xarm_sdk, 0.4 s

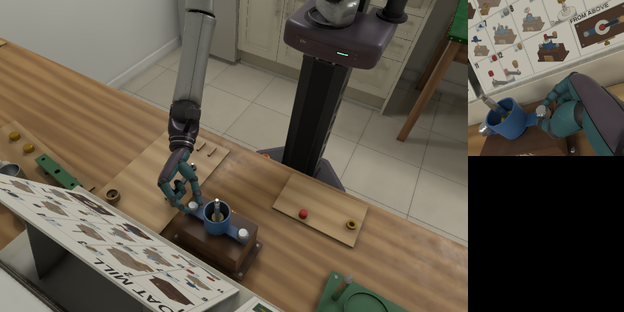R 693 -44 102, 30 82 -50, 94 -34 1, 8, tips 14 30 125, 15 62 125, 7 44 66, -10 40 58, -21 40 53. Base. Camera 1005 241 730, -58 -33 -74, -52 85 3
arm.set_servo_cartesian([692.9, -43.8, 102.1, 179.2, -60.3, 71.0])
arm.set_gripper_position(75)
arm.move_thumb(14.4, 29.7, 124.5)
arm.move_index(15.4, 62.2, 125.4)
arm.move_middle(6.5, 44.0, 65.9)
arm.move_ring(-9.5, 40.5, 58.1)
arm.move_little(-21.3, 40.1, 53.0)
base.move(0.0, 0.0, 0.0)

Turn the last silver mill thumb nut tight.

arm.set_servo_cartesian([690.9, -42.4, 102.2, 180.1, -60.1, 51.4])
arm.set_gripper_position(0)
arm.move_thumb(20.0, 68.3, 105.7)
arm.move_index(22.7, 25.6, 105.7)
arm.move_middle(6.6, 45.0, 62.8)
arm.move_ring(-10.1, 41.4, 56.7)
arm.move_little(-21.2, 40.8, 51.4)
